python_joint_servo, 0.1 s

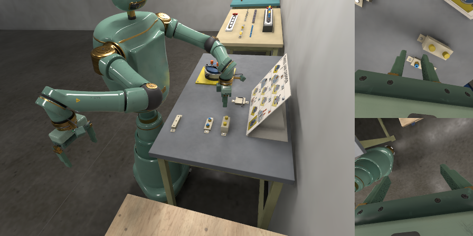R joints 83 17 77 118 39 139 -7, 162 -580 274, 0 0 -100, 0 -100 0, 110. L joints 69 16 -76 83 105 -116 123, 479 60 114, -2 1 -100, 37 -93 -1, 34. Torso joints 419. Base. Camera 734 -872 805, -40 67 -63, 89 44 -10
right.servo_j([1.449, 0.300, 1.352, 2.058, 0.673, 2.431, -0.123])
right.gripper.move(0.110)
left.servo_j([1.207, 0.286, -1.321, 1.444, 1.828, -2.017, 2.139])
left.gripper.move(0.034)
torso.move(0.419)
base.move(0.000, 0.000, 0.000)

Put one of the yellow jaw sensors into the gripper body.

right.servo_j([1.450, 0.299, 1.352, 2.058, 0.672, 2.430, -0.123])
left.servo_j([1.192, 0.165, -1.313, 1.275, 1.742, -1.949, 2.071])
